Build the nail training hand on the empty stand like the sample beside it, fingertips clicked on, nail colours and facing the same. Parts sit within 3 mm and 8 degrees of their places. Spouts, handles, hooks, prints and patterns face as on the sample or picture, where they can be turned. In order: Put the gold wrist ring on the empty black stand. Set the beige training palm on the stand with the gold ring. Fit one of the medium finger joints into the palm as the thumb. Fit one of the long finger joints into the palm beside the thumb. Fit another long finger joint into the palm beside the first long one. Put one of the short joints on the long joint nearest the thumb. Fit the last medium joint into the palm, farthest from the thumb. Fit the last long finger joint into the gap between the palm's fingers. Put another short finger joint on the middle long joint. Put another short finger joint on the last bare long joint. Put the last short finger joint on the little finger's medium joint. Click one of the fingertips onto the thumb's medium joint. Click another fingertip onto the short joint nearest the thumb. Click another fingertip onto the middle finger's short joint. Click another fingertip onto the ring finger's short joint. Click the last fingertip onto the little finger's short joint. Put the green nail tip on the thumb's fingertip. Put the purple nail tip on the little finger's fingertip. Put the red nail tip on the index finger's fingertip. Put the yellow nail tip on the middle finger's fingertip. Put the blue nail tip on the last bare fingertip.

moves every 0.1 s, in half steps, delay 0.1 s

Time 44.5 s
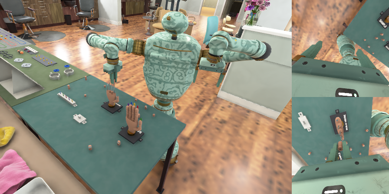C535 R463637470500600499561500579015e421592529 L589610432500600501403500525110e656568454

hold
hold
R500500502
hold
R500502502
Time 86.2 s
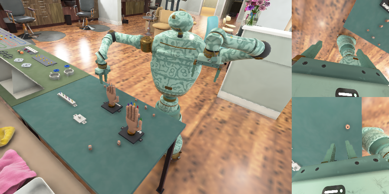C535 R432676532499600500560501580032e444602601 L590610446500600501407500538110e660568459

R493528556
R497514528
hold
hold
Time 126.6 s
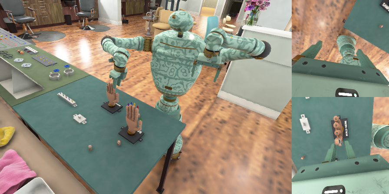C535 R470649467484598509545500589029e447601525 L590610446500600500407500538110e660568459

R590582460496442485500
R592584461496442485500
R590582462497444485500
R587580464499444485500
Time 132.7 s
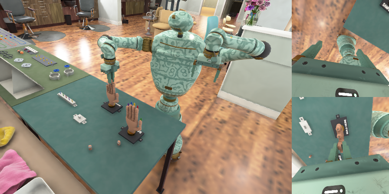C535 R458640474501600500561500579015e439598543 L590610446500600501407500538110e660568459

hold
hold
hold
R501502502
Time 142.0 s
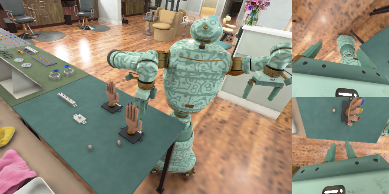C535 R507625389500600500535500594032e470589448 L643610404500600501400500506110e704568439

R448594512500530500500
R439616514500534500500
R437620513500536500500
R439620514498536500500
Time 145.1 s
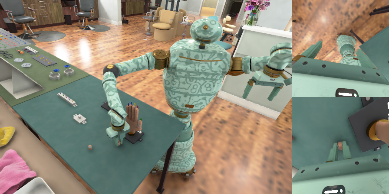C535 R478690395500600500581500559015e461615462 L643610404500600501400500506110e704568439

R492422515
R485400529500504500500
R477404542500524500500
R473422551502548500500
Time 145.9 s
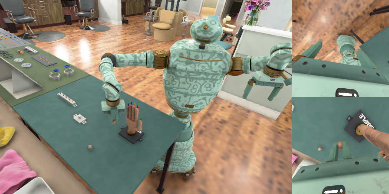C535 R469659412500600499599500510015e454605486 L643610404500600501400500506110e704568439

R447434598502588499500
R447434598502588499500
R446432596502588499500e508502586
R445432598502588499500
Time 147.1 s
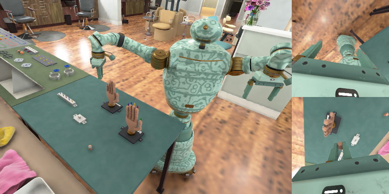C535 R445628469499600500476500403015e470589538 L643610404500600501400500506110e704568439

R548552547500562498500e544498554
R537538527500542498500e529500534
R518520513500520498500
R505506503
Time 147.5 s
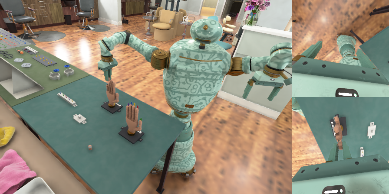C535 R454638477500600500440500420015e476589546 L643610404500600501400500506110e704568439

R500500502500500500500
R500498500
hold
R500504500
R498510501
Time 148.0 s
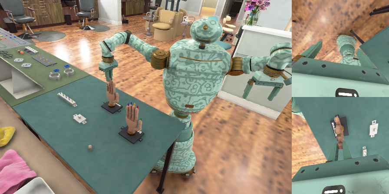C535 R454638477500600500439500421015e476589546 L643610404500600501400500506110e704568439

R498512501
R498510500
R500510500
R500512500
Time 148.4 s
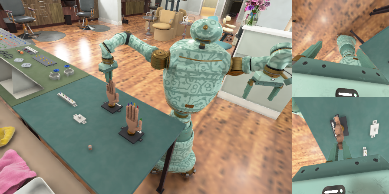C535 R454641477500600500439500421015e476590546 L643610404500600501400500506110e704568439

R500512502
R500516502500500498500
R500518502
R500520500
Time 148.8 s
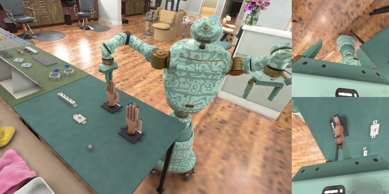C535 R454642477500600500439500421015e476591546 L643610404500600501400500506110e704568439

R500520502500500500500e498518501
R500526502
R498530500
R496502499
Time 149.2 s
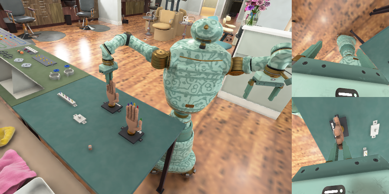C535 R454643477499600499439499421015e476592546 L643610405500600501400500506110e704568439

R498502501
hold
hold
hold
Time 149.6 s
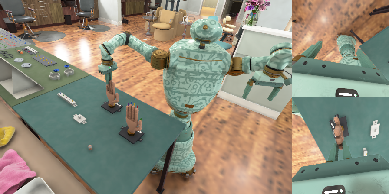C535 R454643477500600500439500421015e476591546 L643610404500600501400500506110e704568439

hold
R498500500
hold
hold
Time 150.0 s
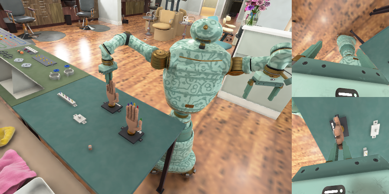C535 R454643477500600500439500421015e476591546 L643610404500600501400500506110e704568439

hold
R500500502500500500514
hold
R500500500
hold
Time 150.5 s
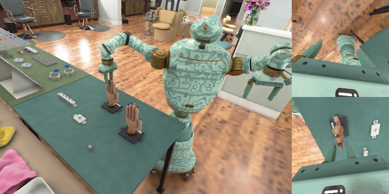C535 R453643478500600500439500421029e476591546 L643610404500600501400500506110e704568439

R500496500
R502478500
R501458494500498500500
R497436470500492500500e483468469
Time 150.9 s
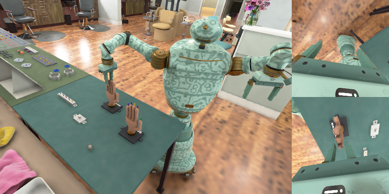C535 R454640477500600500439500421029e476588546 L643610404500600501400500506110e704568439

R492434440500484500503e466464444
R487474408500476500500e450472420
R486522389500470500500e435504402
R485554385500466500500e432538397
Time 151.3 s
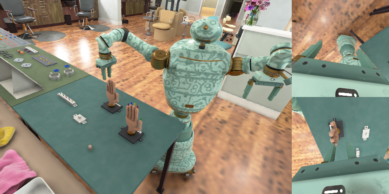C535 R452631463500600500450500413032e466583530 L643610405500600501400500506110e704568439

R486566388498466500500e441554397
R488570390498468501500e452560400
R487570392498468501500
R488570390500468502500
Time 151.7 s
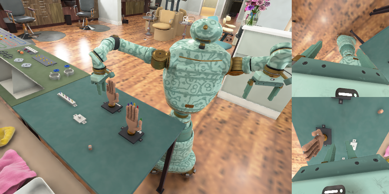C535 R449645440501600500472500404032e456595509 L643610404500600501400500506110e704568439

R486570389500468502500
R486572389498468501500
R488572390498468501500
R487570392498468501500
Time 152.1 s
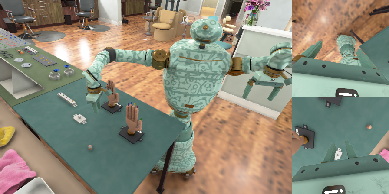C535 R446660417502600501494501400032e454608486 L643610404500600501400500506110e704568439

R487570392497468503500
R487568392497468503500
R487562400499470504500
R490548423499478504500
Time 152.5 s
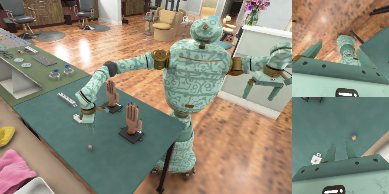C535 R443674395502600500517500401032e462619462 L643610404500600501400500506110e704568439

R493530451497486503500
R497512477
R498504493500496502500
hold
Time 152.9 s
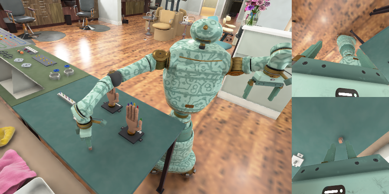C535 R442680386501600500525500403032e467622454 L643610404500600501400500506110e704568439

hold
R502508499500498502500
R502520500500494502500
R502534500500494500500
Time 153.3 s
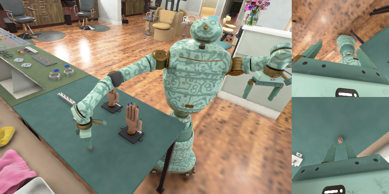C535 R442681386501600500527500404032e467623453 L643610404500600501400500506110e704568439

R500540502500494500500
R500536500
R500526500
R500514500
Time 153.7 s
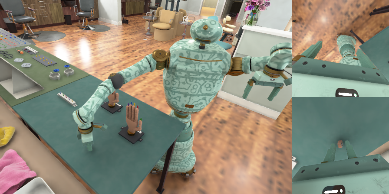C535 R442689386500600501530501405032e469626452 L643610404500600501400500506110e704568439

hold
hold
R500498502500500500468
hold
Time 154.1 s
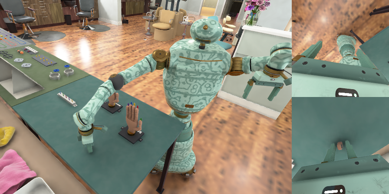C535 R442690386500600500530500405029e469626452 L643610404500600501400500506110e704568439

hold
hold
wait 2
R500484508500498500500
R499468522500490500500
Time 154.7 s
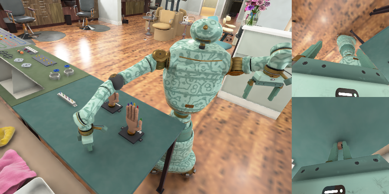C535 R442690386501600501531500405015e468626453 L643610404500600501400500506110e704568439

R495454556500468500500e454470571
R490448592500446500500
R487444614500434498500
R487442620501430496500
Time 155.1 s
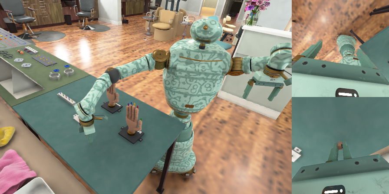C535 R440680399499600500555500417015e457618473 L643610404500600501400500506110e704568439

R487440620502428499500
R487440622502428499500
R487440622502430499500
R487440622502430499500
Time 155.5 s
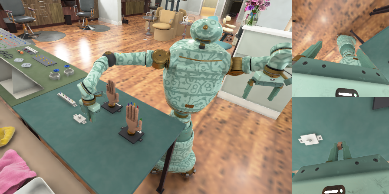C535 R437668424499600500589501455015e454600497 L643610404500600501400500506110e704568439

R487440620500430498500e522426602
R487440620500428498500e532442605
R487442622500428498500e539456602
R487442620502428499500e544468597
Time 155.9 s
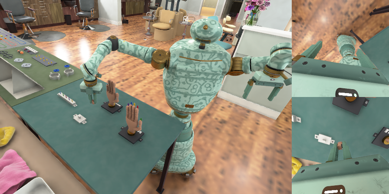C535 R435655449499600499600501505015e460586519 L643610404500600501400500506110e704568439

R499450607502424499500e545486587
R515458592502420499500e545498579
R546466583502426500500e552502583
R572474577500436500500
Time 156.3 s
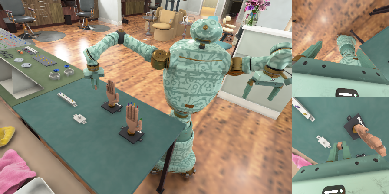C535 R436645471499600500583501556015e471585538 L643610404500600501400500506110e704568439

R573484555500452498500
R556494530500466498500
R529498509502482499500
R510500502
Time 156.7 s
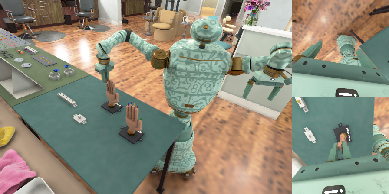C535 R449643481499600500561501579015e478585547 L643610405500600501400500506110e704568439

hold
hold
R500500500
R498504500498500500500
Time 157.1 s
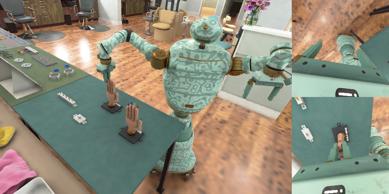C535 R450643481499600501561500579015e478585547 L643610405500600501400500506110e704568439

R498508500
R500510500
R500510500
R500510500
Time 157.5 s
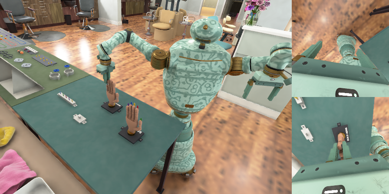C535 R450645481500600500561500580015e478586547 L643610405500600501400500506110e704568439

R500510500
R500510500
R500512500
R500516502e498514501
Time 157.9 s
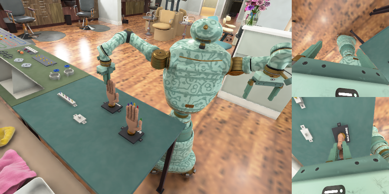C535 R450646480499600500561501579015e478587547 L643610405500600501400500506110e704568439

R500520502e498516501
R500522500e496514499
R500526500
R500528500
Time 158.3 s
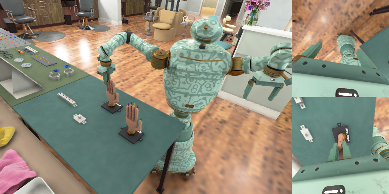C535 R450647480499600500561501579015e477588547 L643610405500600501400500506110e704568439

R500528502
R498502500
hold
hold
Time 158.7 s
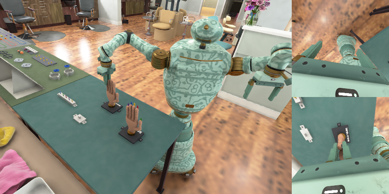C535 R450647480499600500561500580015e477588547 L643610404500600501400500506110e704568439

R501502502
hold
hold
hold
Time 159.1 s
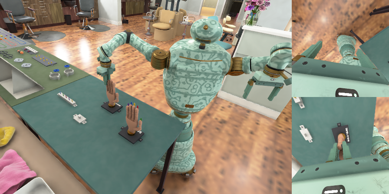C535 R450647480500600500561500580015e478588547 L643610405500600501400500506110e704568439

R500500500 Le499494504
hold
hold
hold
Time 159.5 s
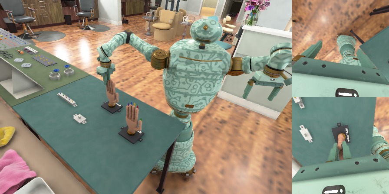C535 R450647480500600500561500579015e478588547 L643610404500600501400500506110e704568439

R500500500500500500514
hold
hold
hold
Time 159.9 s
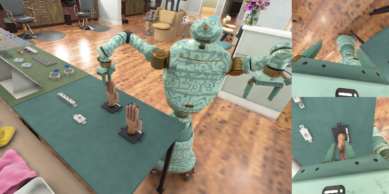C535 R450647480500600500561500580029e477588547 L643610404500600501400500506110e704568439

R500494502
R500480502
R501460502
R502434500
